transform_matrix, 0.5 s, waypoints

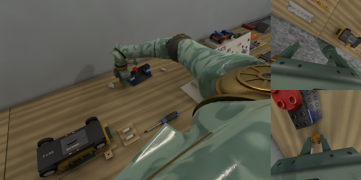R 536 -374 37, 0 1 -100, -99 17 0, 30. L 372 374 427, 0 0 -100, 0 -100 0, 110. Base. Head -45 50. Camera 110 -55 602, 45 -45 -77, -71 -71 0
right matrix: -0.170 -0.985 0.001 0.536 -0.985 0.171 0.007 -0.374 -0.007 0.000 -1.000 0.037; gripper: 0.030
left matrix: 1.000 0.000 0.001 0.372 0.000 -1.000 -0.002 0.374 0.001 0.002 -1.000 0.427; gripper: 0.110
base: 0.000 0.000 0.000
head: -0.786 0.873

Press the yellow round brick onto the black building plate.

right matrix: -0.153 -0.988 0.003 0.534 -0.988 0.153 0.005 -0.413 -0.005 -0.002 -1.000 0.115; gripper: 0.021
left matrix: 1.000 0.000 0.001 0.371 0.000 -1.000 -0.002 0.374 0.001 0.002 -1.000 0.427
